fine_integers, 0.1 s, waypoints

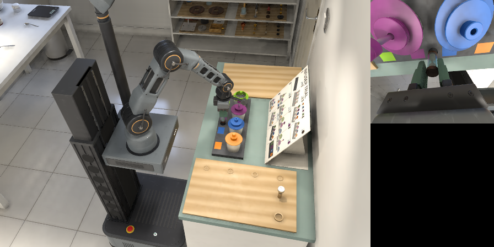R 400 255 98, 1 0 -100, 9 -100 0, 25. Base. Camera 566 -885 1268, -21 65 -73, 97 23 -8
40002,25545,9818,31365,1426,95,2482,0,0,0

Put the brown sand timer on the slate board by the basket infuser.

39963,25343,8189,31364,1426,95,2092,-5,1,-9
